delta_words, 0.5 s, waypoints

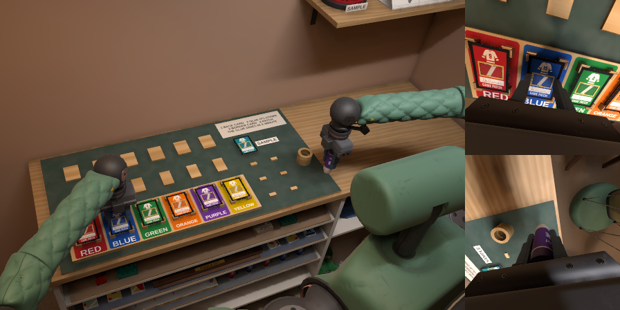R 392 1041 1069, 0 100 0, 39 0 -92, 29. L -261 1117 858, 0 100 0, 92 0 39, 44. Base. Camera 1163, 5 69 72, 100 -7 0

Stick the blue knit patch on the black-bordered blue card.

R right 1 away 1 close 8 L up 4 ccw 1 close 13
